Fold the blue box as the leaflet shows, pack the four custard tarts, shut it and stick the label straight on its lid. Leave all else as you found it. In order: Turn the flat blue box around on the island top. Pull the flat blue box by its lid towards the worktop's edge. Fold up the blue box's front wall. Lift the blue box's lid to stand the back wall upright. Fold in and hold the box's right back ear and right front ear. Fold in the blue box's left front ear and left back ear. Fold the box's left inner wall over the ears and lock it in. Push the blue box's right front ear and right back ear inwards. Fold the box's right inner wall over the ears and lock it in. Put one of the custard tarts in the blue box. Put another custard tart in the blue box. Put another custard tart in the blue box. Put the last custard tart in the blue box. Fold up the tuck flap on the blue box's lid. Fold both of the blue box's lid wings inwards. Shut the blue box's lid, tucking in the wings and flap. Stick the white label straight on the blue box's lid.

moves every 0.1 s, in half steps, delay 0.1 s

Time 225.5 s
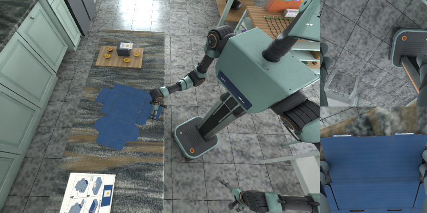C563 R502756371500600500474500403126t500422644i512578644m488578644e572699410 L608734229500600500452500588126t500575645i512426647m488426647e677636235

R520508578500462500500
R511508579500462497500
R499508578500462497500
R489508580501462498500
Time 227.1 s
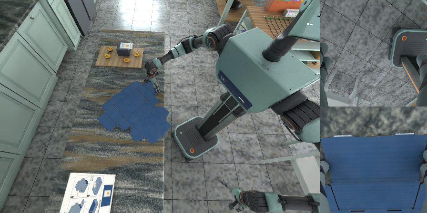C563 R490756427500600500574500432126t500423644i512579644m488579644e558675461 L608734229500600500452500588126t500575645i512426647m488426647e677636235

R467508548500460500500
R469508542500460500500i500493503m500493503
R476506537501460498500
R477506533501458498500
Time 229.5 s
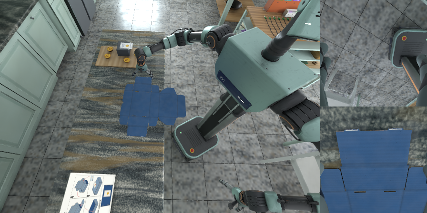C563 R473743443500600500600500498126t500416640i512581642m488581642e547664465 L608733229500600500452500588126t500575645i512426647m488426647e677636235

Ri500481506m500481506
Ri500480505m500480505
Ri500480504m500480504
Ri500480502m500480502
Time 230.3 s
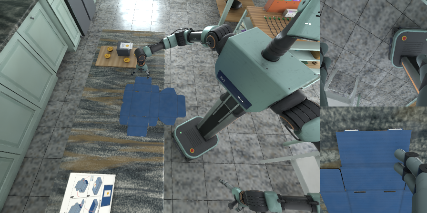C563 R473743443500600500600500498116t500404632i512537652m488537652e547664465 L608733229500600500452500588126t500575645i512426647m488426647e677636235

Rt500499499i500481496m500481496
Rt500499500i500481495m500481495
Ri500482494m500482494
Ri500485493m500485493
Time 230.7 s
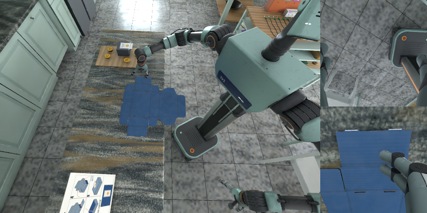C563 R473743443500600500600500498094t500403632i512514648m488514648e547664465 L608733229500600500452500588126t500575645i512426647m488426647e677636235

R503498500t500496497i500490494m500490494
Ri500493495m500493495
Ri500495495m500494495
Rt500500499i500495495m500495495
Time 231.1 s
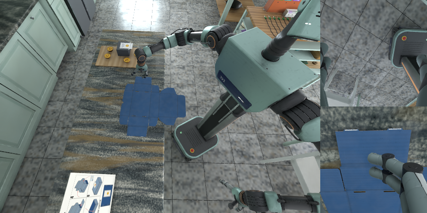C563 R473743443500600500600500498082t500400630i512499641m488499641e547664465 L608733229500600500452500588126t500575645i512426647m488426647e677636235

Rt500501501
Rt500502502
R501488496500504500500t500503502 L503500508504508501500t500492500i500509500m500509500
R500468487498514499500t500502501 L506504524510520504500t500488500i500512500m500512500
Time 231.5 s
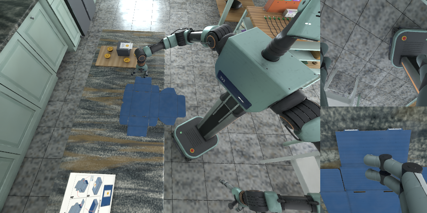C563 R473743443500600500600500498078t500400630i512495637m488495636e547664465 L608733229500600500452500588126t500575645i512426647m488426647e677636235

R499466480497524497500 L508506533516530506500t500489500i500511500m500511500
R498480475495530496500t500501500 L508506536518534507500t500491499i500511499m500511499
R499496470494532498500t500502501 L508506536518534507500t500493500i500511500m500511500
R498502469494534498500 L507506538516534509500t500494500i500511500m500511500
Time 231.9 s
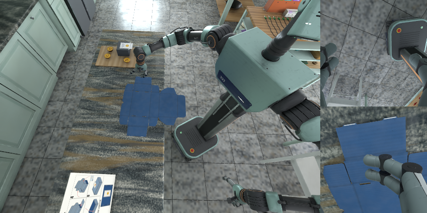C563 R473737439501600498598498483075t500402631i512495636m488495636e545663465 L609735236498599510470489595106t500562646i512440647m488440647e674629232

R499504470494534498500 L506504536516534509500t500494500i500512500m500512500
R499504470494532498500 L507504535516534509500t500493500i500512500m500512500
R499504470495532496500 L506502536516532512500t500493500i500512500m500512500
R498504469495534496500 L506502536517532514500t500492500i500512500m500512500
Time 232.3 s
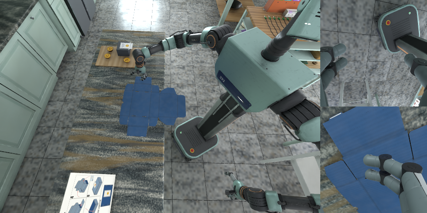C563 R472739432502600493591495459073t500404632i512495636m488495636e545667462 L610736244496597523496477597084t500555646i512454647m488454647e676633234

R496502468495534496500 L504502535517532514500t500491500i500512500m500512500
R498502466495532496500 L502500534515532516500t500491500i500511500m500511500
R498502466494532495500 L501498533514530517500t500491500i500505500m500505500
R499500465495532493500 L502498534513530519500t500491500i500505500m500505500
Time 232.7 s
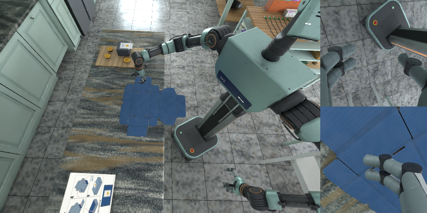C563 R471739425503599489578491438073t500404632i512495636m488495636e544671457 L610737252493593536522466592061t500545646i512467647m488467647e679636236

R500500463495534493500 L501496535514530520500t500488500
R499500462497534495500 L500496534513530522500t500498500
R499498462495534493500 L498494533512530523500t500490498i500509498m500509498
R496496459495532493500 L498494533513528525500t500498500i500501500m500501500
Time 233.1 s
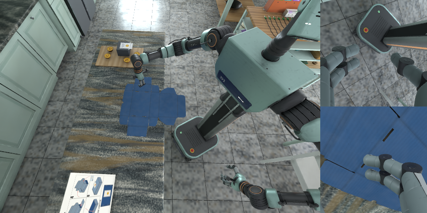C563 R470740417505599485560485421073t500404632i512495636m488495636e542675451 L610736259489588547546463580045t500534646i512471647m488471647e681639239

R497496461495532493500 L498492530513526525500t500489498i500506499m500506499
R497496458495534493500 L496492529512526526500t500499501i500496501m500496501
R498494459497532492500 L496492529511524528500
R498494456495532490500 L495490530509524529500
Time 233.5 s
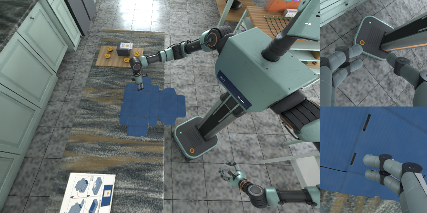C563 R469739407506598480538480410073t500404632i512495636m488495636e541678445 L609735265484580557568467566034t500527645i512476646m488476646e683643241

R500494455495532490500 L495490527508524531500t500501500
R497492455496532489500 L493488526508522531500
R498490453496532489500 L495488524508520531500
R498488453496532489500 L495488524507520532500
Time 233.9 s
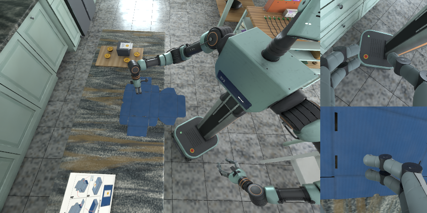C563 R469738398508597476513475404073t500404632i512495636m488495636e539681438 L607733271478572566584480551040t500529646i512472647m488472647e685646244

R501488453498530490500 L493488523505518534500
R499486452498530490500 L493486523505516534500
R499486449496532489500 L492486522504516535500
R499484449498532487500 L493486520503516537500
